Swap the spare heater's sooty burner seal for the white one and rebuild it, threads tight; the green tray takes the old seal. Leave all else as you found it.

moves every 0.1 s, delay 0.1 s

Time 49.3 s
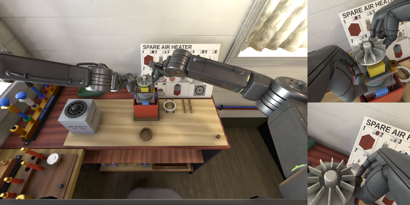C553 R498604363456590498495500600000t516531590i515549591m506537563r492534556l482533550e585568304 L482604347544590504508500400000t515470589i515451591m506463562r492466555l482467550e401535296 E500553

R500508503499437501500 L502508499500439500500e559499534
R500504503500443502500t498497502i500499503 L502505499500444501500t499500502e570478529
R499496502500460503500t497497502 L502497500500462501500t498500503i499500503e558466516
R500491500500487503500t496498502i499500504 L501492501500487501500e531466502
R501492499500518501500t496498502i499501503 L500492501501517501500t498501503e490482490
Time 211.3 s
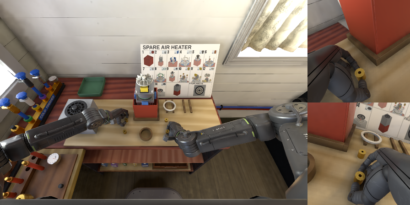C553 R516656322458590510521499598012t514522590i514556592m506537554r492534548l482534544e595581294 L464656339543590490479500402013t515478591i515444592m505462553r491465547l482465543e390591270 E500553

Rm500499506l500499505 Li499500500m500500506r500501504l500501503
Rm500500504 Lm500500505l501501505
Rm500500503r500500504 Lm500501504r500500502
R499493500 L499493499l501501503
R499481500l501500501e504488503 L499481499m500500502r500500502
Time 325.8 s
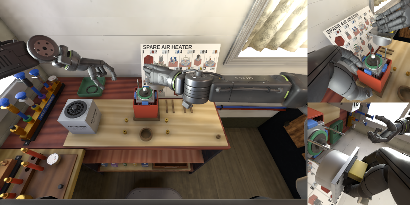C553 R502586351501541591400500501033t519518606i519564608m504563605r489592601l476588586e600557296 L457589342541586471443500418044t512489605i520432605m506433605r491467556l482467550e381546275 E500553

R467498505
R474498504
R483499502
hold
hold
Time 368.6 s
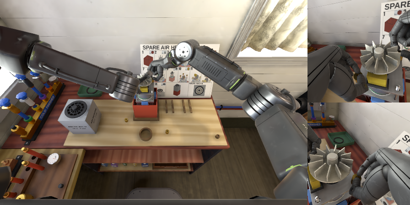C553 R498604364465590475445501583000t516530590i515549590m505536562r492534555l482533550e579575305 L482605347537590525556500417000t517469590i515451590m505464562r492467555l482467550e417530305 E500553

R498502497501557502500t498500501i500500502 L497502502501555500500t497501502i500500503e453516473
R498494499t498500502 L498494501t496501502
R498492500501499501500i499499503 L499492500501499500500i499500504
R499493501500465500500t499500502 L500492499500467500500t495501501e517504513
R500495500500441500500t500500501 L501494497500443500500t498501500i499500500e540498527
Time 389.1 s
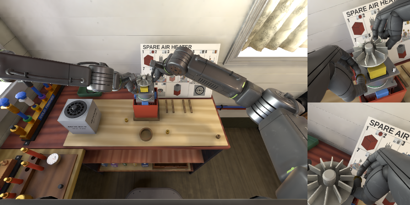C553 R498604363458590493487502599001t514530591i515549592m505536562r492534555l482533550e583577302 L482603346543590506516499401000t514470592i515451593m505464562r492467555l482467550e401535295 E500553

R501496500501431503500i500499500 L503498495501434500500t501500499e572479534
R500503500502449504500 L502506497502451501500e564476526
R499510500502476504500t500500499i500500499 L500512499502477501500e540485514
R499511498502514501500t500500499 L498512500501513501500e496494497
R500511497500544499500 L498509500500542500500e458510483
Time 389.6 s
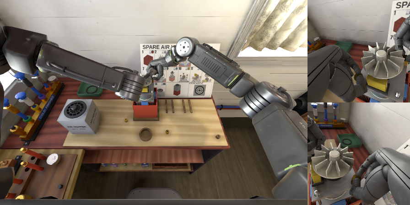C553 R498604363470590468428500569000t515530590i515549591m505536562r492534555l482533550e576574305 L482604346530590532573500431000t515470590i516451591m505464562r492467555l482467550e419531305 E500553

R500510496500563499500e524509487 L497509501499561500500e437521472
R499508496500568500500 L497507502499567501500e440522469
R499501498501553502500t499500502i500500502 L498500501501552500500t498501502i499500502e457514474
R499494499501530502500i500499503 L498493501501528500500t497501502i499499503
R499493500500492502500t498500503 L499491500501492500500i499499504
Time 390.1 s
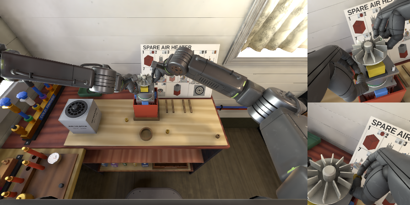C553 R499605364458590497494501600000t515530589i516549590m505536562r492534555l482533550e583576303 L482605347543590503509499400000t517469590i516452590m505464562r492467555l482467550e402534298 E500553

R499494500500459501500i499500502 L500492499501461500500t496501502
R500495500500438501500 L502495496501441500500t499500500i499500500e543499529
R500495501501431502500t500500501 L503497495501434500500t501500500i500501499e568483534
R500494501502445504500i500500499 L503497497502447500500i500501498e564474526
R499495500502466504500 L501498498502468501500
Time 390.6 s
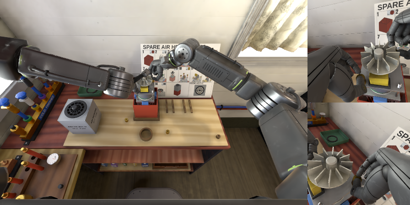C553 R498603363468590472440503580000t514530592i515549593m505536562r492534555l482533550e581574304 L482603346535590525561498421000t514470591i515451593m505464562r492467555l482467550e411534302 E500553

Rt501500499 L499498499
hold
hold
hold
hold
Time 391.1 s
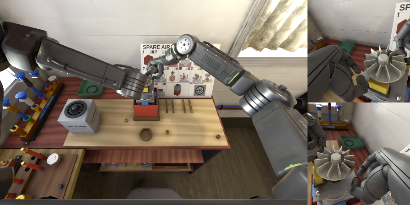C553 R498602362471590467425500566000t515530591i515549592m505536562r492534555l482533550e577573306 L482602346529590533575500434000t515470591i515451592m505464562r492467555l482467550e422529305 E500553

hold
R500508499 L501508498500499500500e506498502
R500514499500504500500 L500514497500503500500e507503503
R500515498500523499500 L500514498500521500500
R501510497500545499500e523514486 L499510499500543500500e453517484
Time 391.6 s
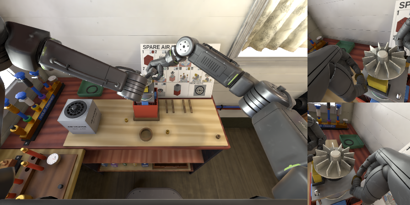C553 R498604363470590468426500568000t515530590i515548591m505536562r492534555l482533550e576574306 L482604346529590533574500433000t515470590i515451591m505464562r492467555l482467550e423529306 E500553

R500510496500562499500e522518484 L498509501499560500500i500500501e431528472
R499509497500569500500t498499502i500500502 L498508502499567500500t498502501e433528468
R499501498501555502500 L498501502501554500500t497502502i500500503e453518473
R499494499 L499493501
R499493500500496502500t498498503i499499503 L500491500501496500500t496502503i499499504
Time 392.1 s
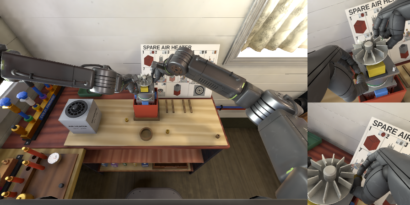C553 R498605364457590497493501600000t515531589i516549591m505536562r492534555l482533550e583578303 L482605347543590504510499400000t516469589i516452590m505464562r492467555l482467550e403535298 E500553

R500494501499462500500i499500502 L501492498500463500500
R501495501500439500500i499500500 L502495496500440500500t499500500i499500500e545499530
R501495501501429502500i500500499 L503497495501431500500t501499499i500500499e570480535
R500501501501443504500 L502504496502445500500e572472528
R499509500501466504500t500499499 L501511498i500500499e551479517
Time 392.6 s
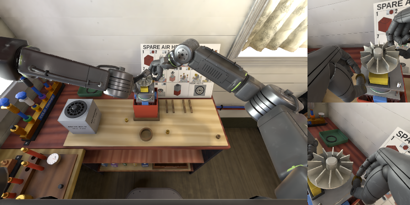C553 R498603363468590472440503580000t514530592i515549592m505536562r492534555l482533550e581575303 L482603346535590525561498421000t514470591i515451592m505464562r492467555l482467550e411534302 E500553

R499512498501503502500t501500499 L499512499502503501500e509494502
R500511497501536499500 L497510500501534501500e466510488
R500510496500559498500e526509486 L497509501499556501500e437525475
R499510496500569500500t499500501e514514489 L497508502499567501500e434525469
R499503497501559502500i500500502 L498503502500557500500t498501502e449519472
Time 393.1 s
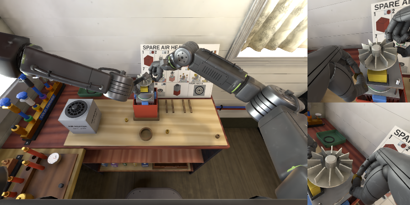C552 R498605364462591482459502591000t516530589i515549590m505536562r492534555l482533550e582575305 L482605347539590518543500410000t516470589i516451590m505464562r492467555l482467550e413531304 E500553

R498495499502538502500t498500502 L498495501501537499500i500501503
R498493500501503502500i499499503 L499492500501503499500
R499493501500468501500 L500492499501470500500t497501502i499500503
R500494501500443500500t499500502 L501494497501445500500t498500501i499499501e537499526
R501495500500431501500t500500501 L503496495501433500500t500500499i500500499e564487535
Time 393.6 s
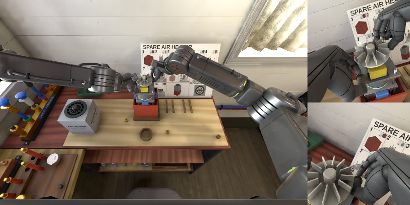C553 R498604363459590489478502598000t514530591i515548592m505536562r492534555l482533550e583577302 L482603346542590509524499403001t514471591i515451593m505464562r492467555l482467550e402535296 E500553

R500499501501439503500t501500500 L503501496502441500500t501499499e572473530
R500507500501460504500i500500499 L502509498502461501500i500500499e558479521
R499511499502493503500t501500499 L499513499502493501500e522492507
R500511497501528500500 L497510499501526501500e476504491
R500510496500553499500e526512486 L497509500499551501500e443522479
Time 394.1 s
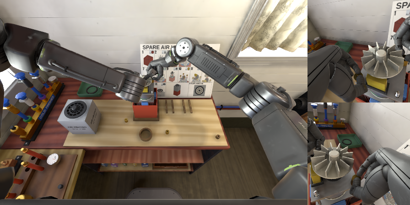C553 R498605363469590469429500571000t515531590i515549591m505536562r492534555l482533550e576575305 L482605346531589532571500430000t515470590i515451591m505464562r492467555l482467550e421529306 E500553

R499510495500567499500t499499501e517517487 L497508501499565501500e433525469
R498506496501564501500 L497505502499562500500e444520470
R498497498502545502500 L498497501501544500500t497501502i499500503e463511477
R498492499501515502500t498498503i500500503 L499492500501515500500
R498493500500478501500e502497500 L500492499501479500500t496501502
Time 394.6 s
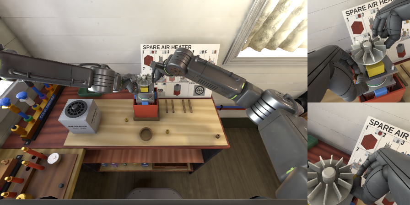C553 R498604364457590498497501600000t515531589i515549591m505536562r492534555l482533550e583578303 L482604346543590503507500400000t516470590i515452591m505464562r492467555l482467550e402534297 E500553

R499494500500449500500e499493503 L501493498500451499500e532501522
R501495500500432501500 L502495496501434499500t500500499e556491533
R501497500501434503500i500499499 L503500496502436500500t501500499i500500499e572475532
R500505501501454504500t501500499 L502508497502456501500e565479524
R499511499502484503500t501501499 L500513499502485502500t501500500
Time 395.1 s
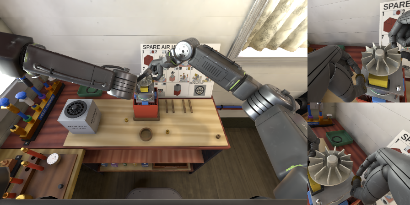C553 R498603363469590470434503575001t514529592i515549592m505536562r492534555l482533550e579575304 L482603346534590528567498425000t514470591i515451592m505464562r492467555l482467550e414532303 E500553

R499511498501520501500 L498511499501520501500
R499510496501548499500 L497509500500546500500e449520481
R499510496500565499500t499501501 L497508501499563500500e431526470
R498507496501566501500 L497506502499565501500e439524469
R498499498501549502500i499500502 L498499502501548500500t498501502e458514475
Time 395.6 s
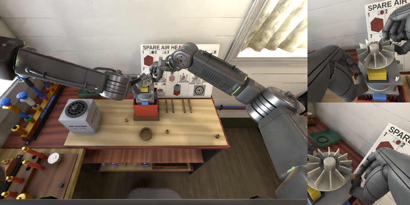C552 R498605364461591486469501595000t515530589i516549590m505536562r492534555l482533550e582576304 L482605347541590514534499406000t516469589i516451590m505464562r492467555l482467550e410532303 E500553

R498493499501523502500t498500502 L499493501501522500500i499500503
R498493500500485501500i499500502 L499492500501485500500t497501502
R499494500500454501500t499500502i499500502e501491502 L501493498500456500500i500500502e525501518
R501495500500434501500t500500501i500499500e489491507 L502495495501437500500e552495531
R501496500501431503500i500500499 L503498495501434500500t500500499i500500499e573476533
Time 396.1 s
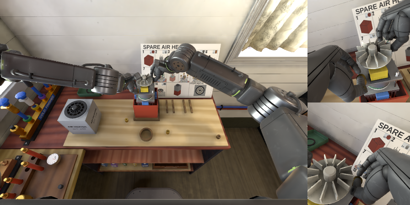C553 R498604362460591485470503595000t514530591i515549593m505536562r492534555l482533550e584576302 L482603346541590513533499405001t514470591i515451593m505464562r492467555l482467550e403535297 E500553

R500503500502449504500i500500499 L502506497502451501500e566475525
R499510499502476504500t501500499 L500512499502477501500t501500499i500500499e540484513
R499512498501514501500 L498512499502513501500e495499498
R499510497501544499500 L498509499500542500500e455517484
R499510496500563498500t499499501 L498509501499561500500e434527473
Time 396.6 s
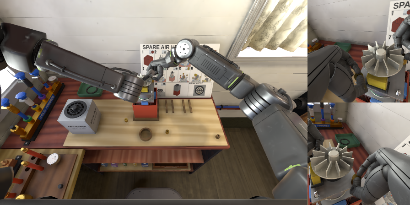C553 R498605363467590471434500576000t515531589i515549591m505536562r492534555l482533550e577576305 L482605347533590530567501425000t515470589i516451590m505464562r492467555l482467550e420529306 E500553

R498508496500568500500e510513491 L498507501499567500500t499500502e437524469
R498501497501553502500i500500502e499512496 L498500501501552500500i499500503e455515473
R498493499502529503500t499499503i500500503 L499493501501528500500t498500503
R498493500501492502500 L499492500501492500500
R499493500500459501500 L501493499500461500500t497501502e522504517
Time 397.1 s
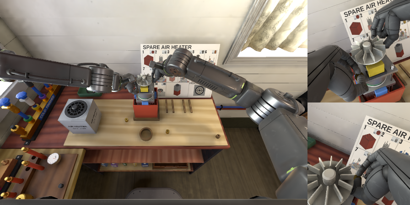C553 R498604363457590498497501600000t514530590i516549592m505536562r492534555l482533550e583577302 L482604346543590502507499400000t516470591i515451592m505464562r492467555l482467550e401534296 E500553

R500494500500438500500 L501495496501441500500t499500500e544497529
R501495500501431502500t500499501 L503497495501434500500t500500499i500500499e569482534
R500501501501445504500i500500499 L502504496502447501500e569475527
R499509500502468504500t500500499 L501511498502469501500e551482517
R499512498501504502500 L499512499502503501500e508495502
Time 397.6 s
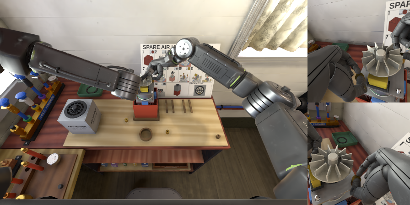C553 R498604363470590468430502571001t514529592i516549592m505536562r492534555l482533550e578573305 L482604346532590530571499429000t514470591i515451592m505464562r492467555l482467550e417531304 E500553

R500511496501536499500e521509488 L498510500500535500500e465510487
R499510496500559498500e524513485 L497509501499557500500e436525475
R498509496500569499500 L497508502499567501500e434525469
R498503497501559502500i499499502 L497503502500557501500i500501502e449519472
R498495499502538503500t499499503 L498495501501537500500t498501502i500501503
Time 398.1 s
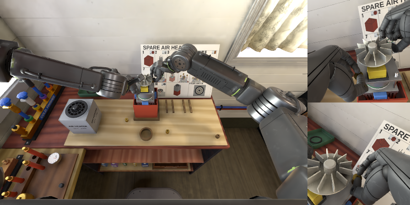C552 R499605364460591489478502597000t515531588i516550590m505536562r492534555l482533550e583576304 L482605347542590510525499403000t516469589i516451590m505464562r492467555l482467550e407533301 E500553

R498492500501503502500i499498503 L499492501501504499500t497501502
R499493500500468501500t500499503 L500492499501470499500t497501502i499500503
R500494500500443500500 L501494497501446500500i499500501e538500526
R501495500501431501500i500500499 L503495495501433500500t501500499i500500499e565487535
R500494500502439503500i500501499 L503497496502441501500e571474530
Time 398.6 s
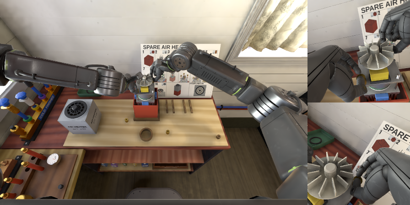C553 R498604362462591481461503592000t514530592i515548593m505536562r492534555l482533550e583575302 L482603346540590517541498409001t513471592i515451593m505464562r492467555l482467550e404536298 E500553

R500495500502460504500t500500499 L502497498502461501500e553477518
hold
R498498498501493502500
hold
R499500498500499500500
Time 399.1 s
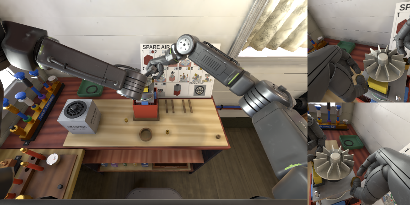C553 R498602362471590467425500566000t514530591i515549592m505536562r492534555l482533550e576573305 L482602346529590533576500435000t515470590i515451592m505464562r492467555l482467550e422528305 E500553

hold
R501500499
hold
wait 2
R500499498
hold
